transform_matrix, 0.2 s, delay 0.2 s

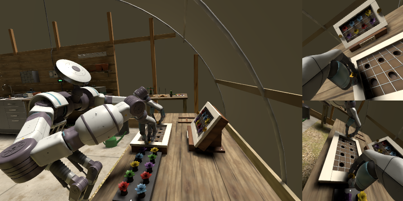R 752 -198 84, -1 -1 -100, 41 91 -1, 18, tips 20 39 153, 33 78 154, 9 77 154. L 749 126 85, 0 1 -100, -99 -15 0, 15, tips 23 -42 152, 33 -78 154, 9 -77 154. Base. Camera 951 -925 445, -22 96 -18, 98 21 -6
right matrix: -0.913 0.407 -0.006 0.752 0.407 0.913 -0.010 -0.198 0.001 -0.012 -1.000 0.084; gripper: 0.018; thumb: 0.020 0.039 0.153; index: 0.033 0.078 0.154; middle: 0.009 0.077 0.154
left matrix: 0.145 -0.989 -0.004 0.749 -0.989 -0.145 0.005 0.126 -0.006 0.003 -1.000 0.085; gripper: 0.015; thumb: 0.023 -0.042 0.152; index: 0.033 -0.078 0.154; middle: 0.009 -0.077 0.154
base: 0.000 0.000 0.000

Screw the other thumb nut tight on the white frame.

right matrix: -0.449 0.894 -0.001 0.751 0.894 0.449 -0.007 -0.196 -0.006 -0.004 -1.000 0.085; gripper: 0.001; thumb: 0.024 0.057 0.148; index: 0.032 0.069 0.151; middle: 0.009 0.070 0.150
left matrix: -0.515 -0.857 0.004 0.750 -0.857 0.515 -0.006 0.128 0.003 -0.007 -1.000 0.086; gripper: 0.000; thumb: 0.023 -0.060 0.146; index: 0.032 -0.071 0.152; middle: 0.008 -0.068 0.149
